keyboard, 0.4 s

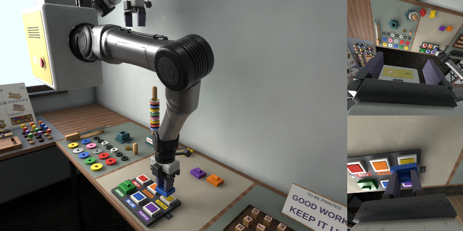R -22 498 665, 0 100 0, 74 -1 -67, 27. L -185 -55 1132, 0 100 0, 69 0 -73, 94. Base. Camera 583, 1 34 94, 100 -2 0

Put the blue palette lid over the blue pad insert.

R> a80 f5 w4 e3 x5
